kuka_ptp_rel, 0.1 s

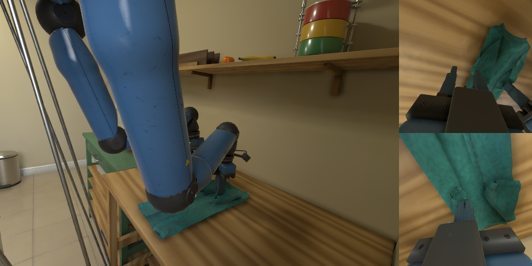R joints -22 14 93 3 -103 -143, 495 -36 55, 5 7 -100, 25 97 8, 2. L joints -4 13 98 11 -105 15, 530 144 85, 10 -19 -98, 12 -97 20, 38. Torso joints 700. Base. Camera 6 -445 397, 65 73 -21, 75 -65 8

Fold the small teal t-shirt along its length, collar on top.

R: PTP_REL {A1 1.74, A2 -0.14, A3 1.52, A4 1.96, A5 0.21, A6 0.98}
R: GRIP(5.4)
L: PTP_REL {A1 -1.31, A2 0.27, A3 -0.80, A4 -1.46, A5 -0.09, A6 -0.54}
